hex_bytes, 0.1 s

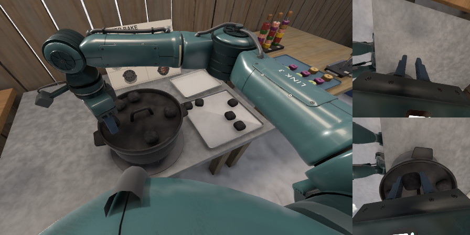R -192 330 264, 1 100 0, -69 1 73, 43. L -470 315 198, 0 100 1, -42 -1 91, 24. Base. Camera 523, 0 75 66, 100 0 0

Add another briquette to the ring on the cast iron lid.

8007FF874800800800B40800800800800800800C85800800800
